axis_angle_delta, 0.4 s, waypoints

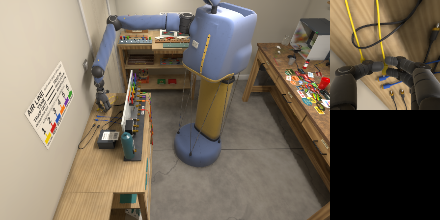R 847 -377 880, 8 2 -100, -29 96 0, 2, tips 0 -14 158, 15 8 160, -15 13 160. Base. Camera 1272 923 2076, -47 -56 -69, -77 64 0

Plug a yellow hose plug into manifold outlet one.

position: 0.0 0.0 0.2; rotation: -0.18 0.98 -0.07 0.2; gripper: 0.0; thumb: 0.0 1.2 -0.7; index: 0.0 -1.0 -0.6; middle: 0.0 -1.1 -0.6
base: 0.0 0.0 0.0
